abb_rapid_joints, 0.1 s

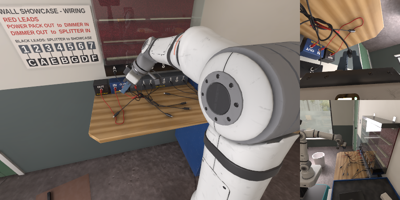R joints -10 4 101 36 61 -73, 530 197 166, 20 55 -81, -94 35 1, 12. Torso joints 283. Base. Camera 10 140 480, 80 -9 -59, -11 -99 0
MoveAbsJ [-9.9,3.6,100.6,35.8,61.0,-73.1], vmax, fine, tool0;
g_MoveTo 11.7;
Set_torso [283.1];
Set_base [0.0,0.0,0.0];

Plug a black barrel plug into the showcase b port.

MoveAbsJ [-10.5,3.4,100.7,29.0,50.2,-52.3], vmax, fine, tool0;
g_MoveTo 0.0;
Set_base [-0.2,0.0,0.0];
